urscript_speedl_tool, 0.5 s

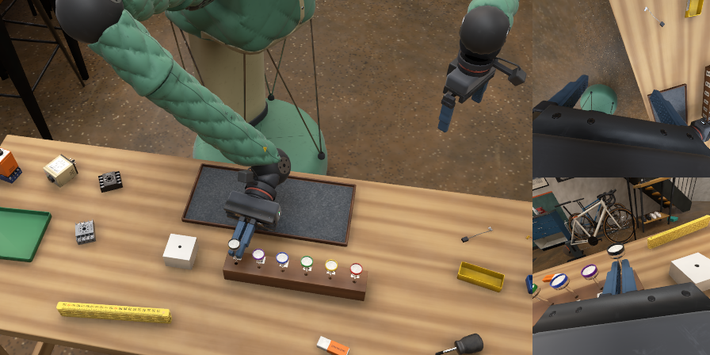R -99 1086 694, -35 21 -91, -93 0 36, 5. L 378 931 933, 0 100 0, -72 0 -69, 110. Camera 1165, -3 77 63, 100 3 0

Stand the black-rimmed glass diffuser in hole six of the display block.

speedl(in_tool([-0.020, 0.002, 0.007, 0.00, 0.00, 0.00]), a=5) # right
rq_move(240) # right
speedl(in_tool([0.000, 0.002, 0.000, 0.00, 0.00, 0.00]), a=5) # left
rq_move(0) # left
